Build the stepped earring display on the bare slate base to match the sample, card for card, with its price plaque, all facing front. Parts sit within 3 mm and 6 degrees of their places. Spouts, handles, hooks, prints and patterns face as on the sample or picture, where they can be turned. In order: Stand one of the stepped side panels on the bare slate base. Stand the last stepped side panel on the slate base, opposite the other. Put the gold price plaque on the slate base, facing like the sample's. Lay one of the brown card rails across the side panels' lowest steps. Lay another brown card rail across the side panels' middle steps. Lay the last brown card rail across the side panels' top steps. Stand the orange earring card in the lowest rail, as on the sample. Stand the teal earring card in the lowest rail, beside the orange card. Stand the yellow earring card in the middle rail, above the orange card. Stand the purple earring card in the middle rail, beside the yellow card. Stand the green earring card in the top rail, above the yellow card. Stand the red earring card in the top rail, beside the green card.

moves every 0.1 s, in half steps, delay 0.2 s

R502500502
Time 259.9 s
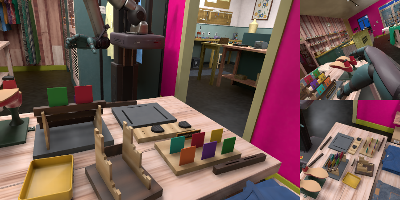C521 R418525478523530407415459466096t515488623i521606624m504606625r487607622l472604602e407440524

hold
Ri501500500r500489501l500498501
Ri502500500m501500500r500458494l502476507
Ri502500500m502500500r502437467l506446496
Rm502500500r503451448l507440468
Rl505463455
R500498500l501490466
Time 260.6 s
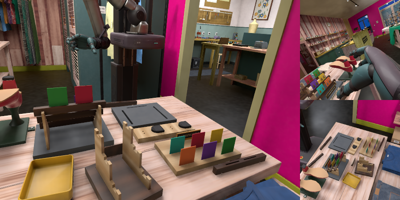C521 R418525478523530407415459465096t515488623i523605624m505606625r489549601l476561605e407440524

Rl500500486
Rt500501500i500499500m500499500r500500495l500501494
R506498489506500501500t500512501i500485501m500488500
R512494470518500499500
R522492442536500499500t500514501i501487500m500488500
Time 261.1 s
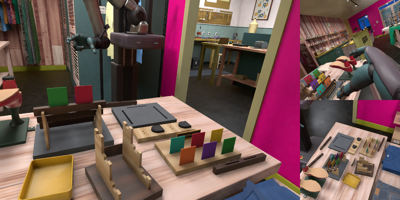C521 R418525478523530408415459465096t515489623i523604625m506605625r490540568l479539561e407440524

R528492417552500496500t500512500i501489500m500488500
R535494396564500496500t500513500i500488500m500488500
R541494383572500495500t500512500i500488500m500488500e685372509
R544494374574498495500t500511500i500488500m500488500e679398510
R547494366574498495500t500510500i500495500m500488500
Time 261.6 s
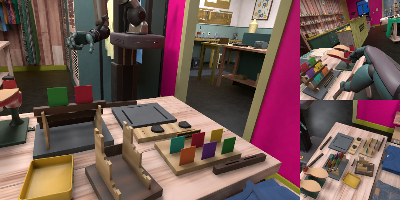C521 R423525463524557422415473454056t515511624i524580625m506584625r490540566l479539560e425422522

R548496363570498496500t500508500i500495500m500495500
R550498363564496496500t500503500m500496500
R553500365558494497500t500499500i500499500m500499500
R556502360553492500500t500506499i499496499m500494499r500500499l500500499
R557500354545492503500t500501500i500499500m500499500r500501500
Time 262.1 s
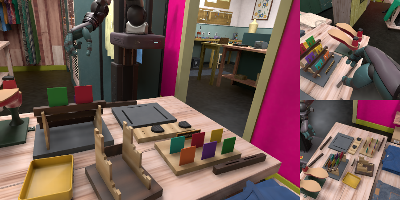C521 R432526436527587459416501446034t515522625i524570625m506571625r490540566l479539560e456408519

R558502350535492507500t500507499i500496500m500497499r500501499e600582396
R556502350526494510500t500499500i500501500m500502500r500500501e575592404
R553504355516494514500l501500501
R551504357508494515500
R553506357500496516500
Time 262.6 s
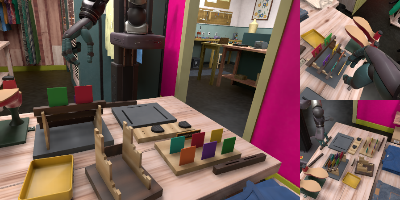C521 R443527405526596487418514444028t515526624i523568625m506569625r490540566l478539559e479422499

R552506361494496517500r500500499
R551508371488498516500
R544510386486498516500
R537514408486498514500
R529518427487498510500
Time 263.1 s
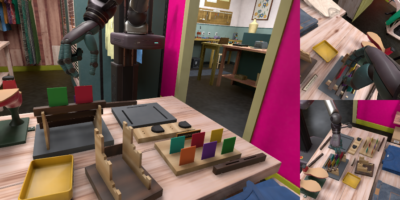C521 R454529376515598487419504442031t515524624i523569625m506570625r490540566l479539560e487444483

R519522455491500505500
R509522476
R503516491
hold
R500502502
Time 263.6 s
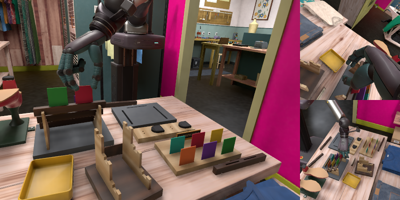C521 R458534363509598481419496441031t515524624i523569625m506570625r490540566l479539560e489461477

hold
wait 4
R499496506
hold
hold
R501496504
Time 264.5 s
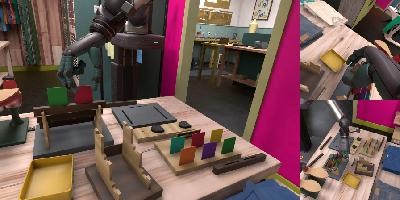C521 R458534363509598480419496441031t515524624i523569625m506570625r490540566l479539560e488462476

hold
hold
R500498502
B505500500
B516501500
R502500500500500502500 B530501500
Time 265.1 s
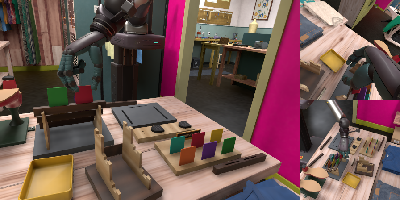C521 R459534363509598480419496441031t515524624i523569625m506570625r490540566l479539560e489462477

B541501500
B545501500
B542502499
B533501499
B519501500
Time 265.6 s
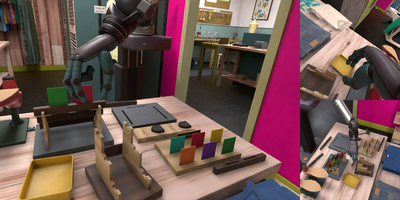C521 R469535347508598481419495441031t515524624i523569625m506570625r490540566l479539560e498462463

R495494509
hold
hold
hold
hold
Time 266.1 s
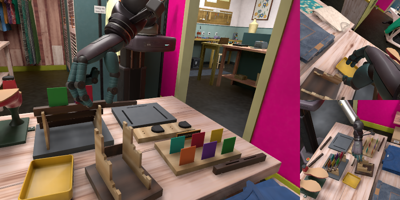C521 R472534343508598480419495441031t515524624i523569625m506570625r490540566l479539560e504461455

hold
hold
hold
R498518502
R498538500
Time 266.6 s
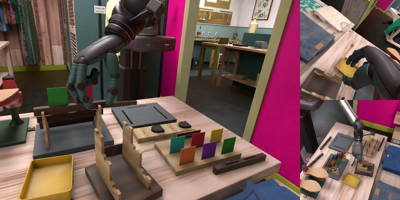C521 R473534342508598481419495441031t515524624i523569625m506570625r490540566l479539560e503462455

R498554500
R498554500
R498544502
R498534502
hold
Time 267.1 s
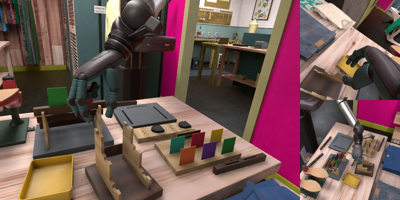C521 R473543342508598481419495441031t515524624i523569625m506570625r490540566l479539560e503467454

hold
R501502504500500498500
hold
hold
hold
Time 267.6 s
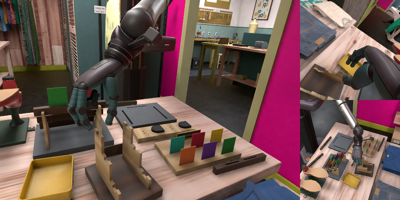C521 R473547342509598481419496441031t515524624i523569625m506570625r490540566l479539560e503470453

R498504502t500504500i500496500m500496500
R498512502498498500500
R498528502t500504500m500496500
R498540502t500503500i500496500m500496500
R500544502t500503500m500496500
R500542502t500503500i500496500m500496500
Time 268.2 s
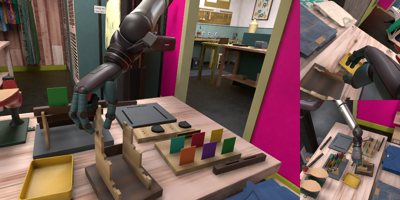C521 R472550342509598480420495441022t515528624i523565625m506566625r490540566l479539560e503471453

R501530504t500503500i500496500m500496500
R501518504t500503500i500496500m500496500
R499508504t500503500i500496500m500496500
Rt500504500i500496500m500495500
Ri500496500m500495500
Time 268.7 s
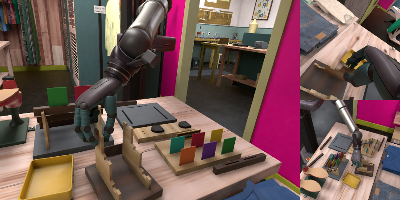C521 R472557342509598480420495441011t515533624i523559625m506559625r490540566l479539560e502476453

R500498502t500504500i500496500m500495500
Rt500504500i500495500m500495500
Rt500499500i500497500m500501500
Rt500508498i499497499m500497498l500500499
Rt501516494i498495497m500494496r500500497l500500497
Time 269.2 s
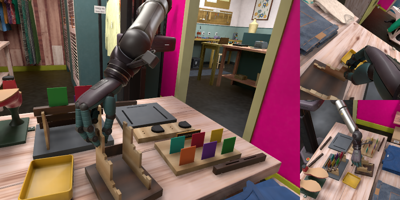C521 R472557342509598480420495441003t515535625i524554626m506554626r490540566l479539560e502477452

Rt502521492i498492496m499491495
Rr500500497l501500497
Ri498490496m499490495r500500497l501500497
Rr500500497
Rr500500497l500500498
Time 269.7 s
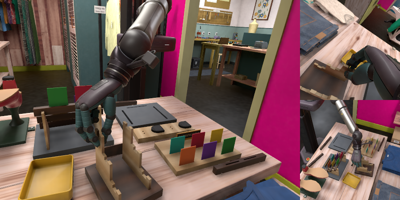C521 R472557341509598480420495441001t515538624i523554625m505554625r490540563l479539556e502477452

Rr500500497l500500498
R501494504
R501482504m500491496r499501498l500501498
R500468502
R500458502
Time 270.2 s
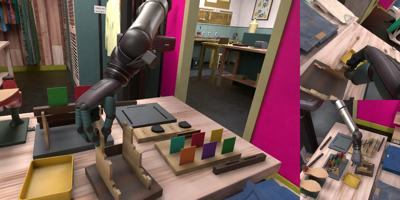C521 R472557342509598480420495441001t515538624i523554625m506553625r491540558l479539553e502477452

R500456502r500501499l500501499
R501468504
hold
Rr500502499l500501499
hold
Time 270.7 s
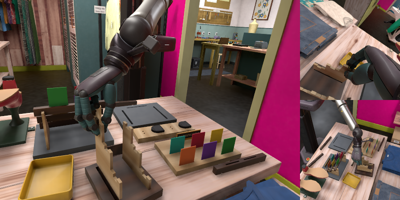C521 R472550342509598480420495441001t515538624i523554625m507553625r490541557l478541551e503472453

hold
R500472502
R500446502
R501406504
R501380508500496500500
R503362518500482500500
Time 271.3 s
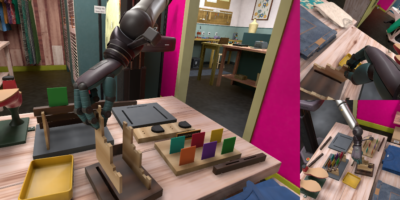C521 R472545341509598480420495441001t515538624i523554625m507553625r490543556l478542551e503469454

R504364530500464500500
R505396546500446500500
R506438556500432500500
R509480561500424500500
R511504561500420500500
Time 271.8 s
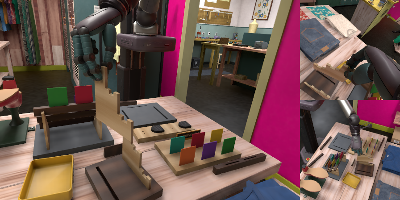C521 R473520347513598483434495425001t515538624i523554625m507553625r490543556l478542551e500447460

R513516561500420498500
R513520561500420498500
R513520561500420498500
R513518561498420498500
R511520561497420496500
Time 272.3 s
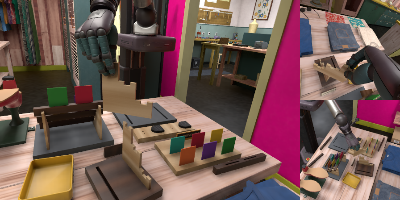C521 R476522360520598493485496401001t515538624i523554625m507553625r490543556l478542551e474433469

R511522561499420496500
R509522561499420496500
R509524561501420496500
R509524561502420498500
R511526561502420498500
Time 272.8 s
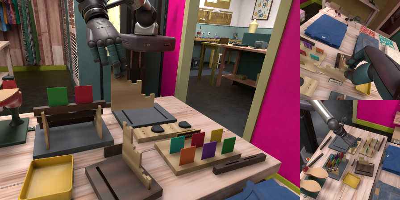C521 R478527372521598505542496409001t515538624i523554625m507553625r490543556l478542551e449440474

R511526563502420498500
R513526563502420498500
R513524563502420498500
R515524562502420500500
R516524564502422500500
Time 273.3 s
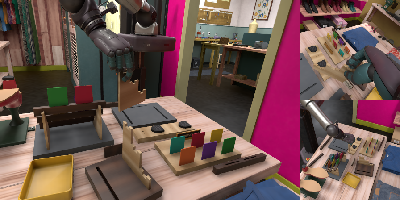C521 R480532385516597517585495448001t515538624i523554625m507553625r490543556l478542551e442453471

R514524565502422500500
R516524564502422500500
R515528562502422500500t503519493i499491497m499490495
R515534558502428500500
R512542553502436500500
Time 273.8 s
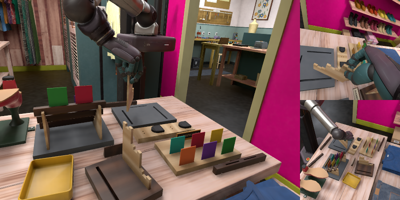C521 R483538398504597523600495503001t515538624i523554625m507553625r490543556l478542551e445461466

R508552541502450500500
R509558531502464502500
R505554519500478502500
R504542512
R501526506
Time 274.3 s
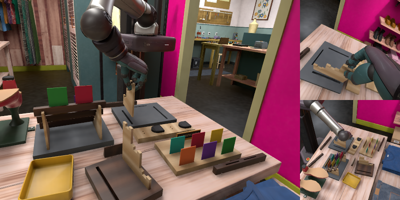C521 R485548407494597524591495541001t516537624i525554625m508553625r490543556l478542551e451466461

R500512502500500500500
hold
hold
hold
hold
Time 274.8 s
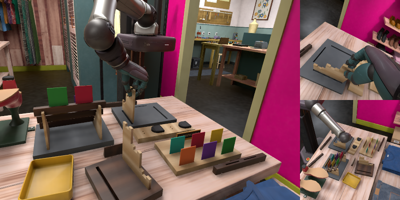C521 R485553408493597524590495544001t516537624i525554625m508553625r490543556l478542551e452470460

R498500502502500500500
R496504503504500499500
R496508503
R498508500
R500506500
R502506500
R502506500
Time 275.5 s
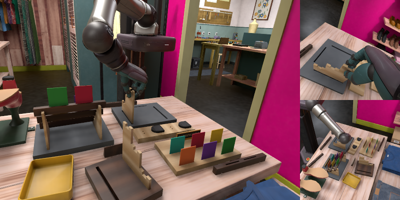C521 R484554408494596526590494544001t516537624i525554625m508553625r490543556l478542551e453472459

R502506502
R499506506498500500500
R497508509496500499500
R495510509494500499500
R497510509
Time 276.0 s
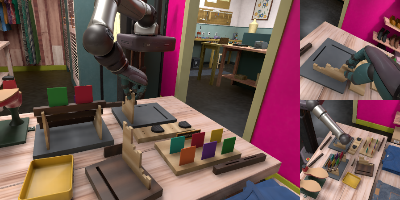C521 R484556407494596526590494544001t516537624i525554626m508553625r490543556l478542551e454473459

R499508506496502499500
hold
hold
hold
Rt503518494i497492497m498491496
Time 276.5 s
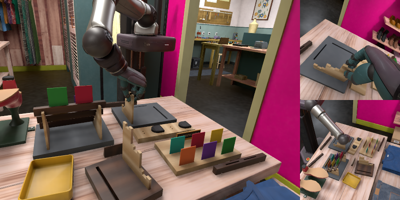C521 R484558408495597523590495543001t516537624i525553625m508553625r490543556l478542551e451472460

Rt501508497i499496498m499496498
Rt500499500i500501500m500501500
Rt500497500i501503500m501502500
Rt500496500i500505500m501504500
Rt500492500i500510500m500511500r500498502l500499501
Rt499494500i499508500m499509500r500498506l501498505
Rt499497500r500500505l500498504
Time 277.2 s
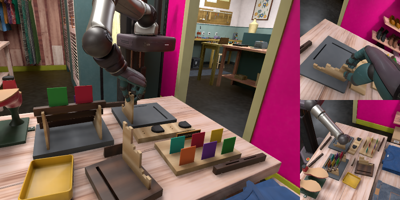C521 R484558408495597523590495543007t516534624i525557625m508556625r490543556l478542551e451472460

Rt499500500i499501500m499501500r500499503l500500504
Rr500500502l500499504
Rr500500502l501499504
R500488502r500500502
R500476502r500500502
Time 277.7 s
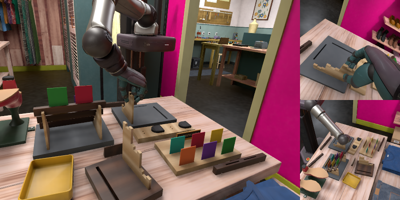C521 R484558408495597523590495543020t515529624i524564625m507565625r490541562l478540556e451472460

R500452502r500500502l500500501e493478507
R501432504r500500502
R501436504
R501460504
hold
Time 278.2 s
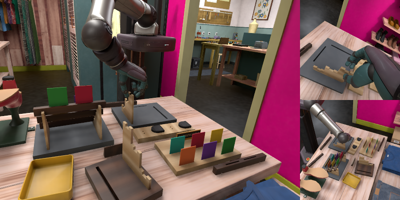C521 R484552408495597523590495543020t515529624i523564625m507564625r490541565l479539560e450469461

hold
hold
hold
hold
R500496498496512501500t500495500i500506500m500505500
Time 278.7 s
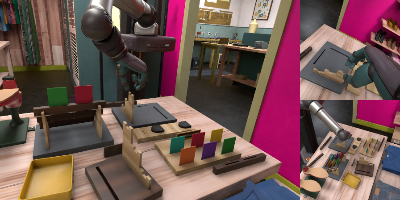C521 R484547408495597523590495543020t515529624i523564625m507564625r490541566l478539560e450466462

R501496494494526499500
R500496486488544498500i500504500
R499496482483558496500t500498500
R499496478481570495500
R498494476479576493500
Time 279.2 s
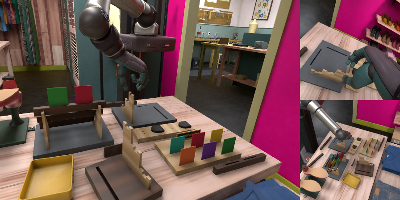C521 R484547407498598520595496532030t515525624i524570625m507569625r490541566l478539560e447464464

R498494476480578491500
R498494476480578489500
R498494476484578486500
R500496476486580486500
R500496474487580484500
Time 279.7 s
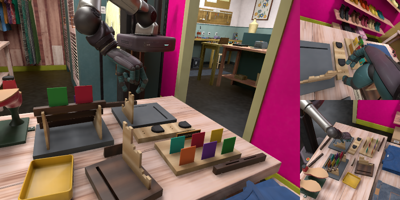C521 R484546401509599505598492480031t515524624i524570625m507569625r490541566l479539560e434455476

R500496476487580484500
R500494474491580481500
R500496474493578481500
R500496474497578480500
R502496473499578482500
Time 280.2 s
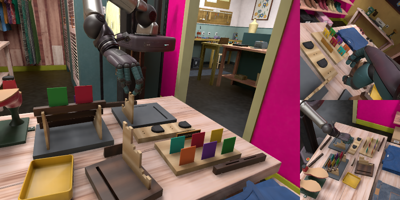C521 R485545394519597488569478431031t515524624i524570625m507569625r490541566l479539560e427452485

R500496474503580481500
R502496473506580483500
R502496471509580482500
R504496471512578484500e564470454
R504496471514578486500e575468450
